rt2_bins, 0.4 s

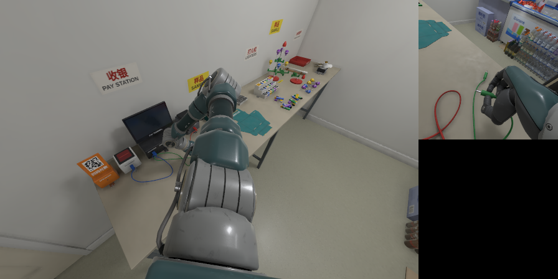R 164 -564 903, -8 -39 -92, -98 21 0, 1, tips 17 34 106, 19 56 108, 6 45 64, -10 42 56, -22 42 51. Base. Head -83 48. Camera 61 -85 1544, 8 -67 -74, -99 -12 0

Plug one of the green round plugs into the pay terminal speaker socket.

0 170 136 120 128 127 205 255 128 128 128 128 127 127 128 128 128 128 128 128 128 128 128 128 128 128 128 128
